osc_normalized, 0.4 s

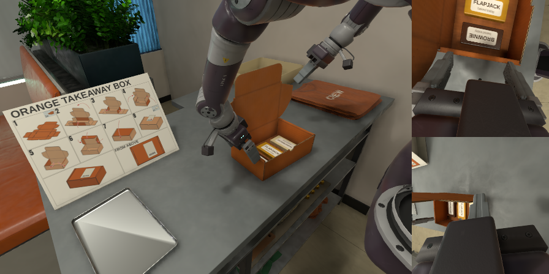R 566 -275 204, 43 44 -79, 20 -90 -39, 0. L 487 58 85, 0 -48 -87, -100 0 0, 94. Base. Camera 90 427 498, 71 -43 -56, -55 -83 -7

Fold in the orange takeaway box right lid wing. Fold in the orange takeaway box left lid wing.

[0.067, 0.188, -0.134, -0.002, 0.014, 0.014, 1.00, -0.004, 0.000, -0.075, 0.000, 0.000, 0.000, -1.00, 0.000, 0.000, 0.000]
